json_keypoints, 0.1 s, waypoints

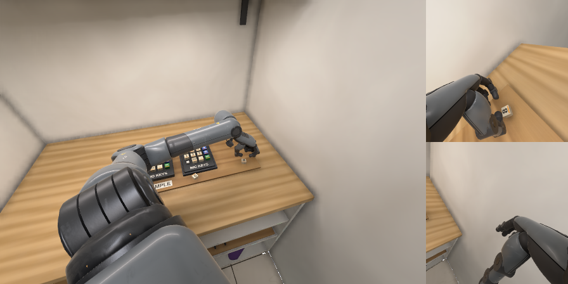R 449 -54 408, 0 1 -100, 100 -1 0, 96, tips 17 -13 122, 29 106 123, 6 107 125, -18 107 121. L 561 369 48, 0 1 -100, -84 55 1, 14, tips 17 -25 108, 26 -68 109, 6 -44 75, -13 -40 66. Base. Head 50 42. Camera 104 64 607, 48 57 -67, 76 -65 0
{"right": {"points": [449.4, -54.7, 528.2, 391.5, -53.5, 408.1, 507.5, -54.8, 408.2], "thumb": [16.9, -12.7, 121.9], "index": [29.1, 106.0, 123.5], "middle": [5.6, 107.0, 124.6], "ring": [-18.0, 106.8, 121.1]}, "left": {"points": [560.9, 367.9, 168.5, 546.3, 377.9, 48.6, 575.0, 359.2, 48.4], "thumb": [17.4, -25.0, 108.0], "index": [25.9, -67.7, 109.2], "middle": [5.6, -43.6, 75.0], "ring": [-13.1, -40.4, 66.5]}, "base": [0.0, 0.0, 0.000], "head": [0.868, 0.730]}

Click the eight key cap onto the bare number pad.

{"right": {"points": [449.6, -54.9, 528.7, 391.7, -53.4, 408.6, 507.6, -55.8, 408.7]}, "left": {"points": [558.7, 369.8, 157.8, 544.2, 379.3, 37.8, 572.8, 360.4, 37.8], "thumb": [17.5, -24.7, 108.0], "index": [25.6, -67.8, 109.1], "middle": [5.6, -43.7, 74.6], "ring": [-13.3, -40.7, 67.0]}, "head": [0.858, 0.729]}
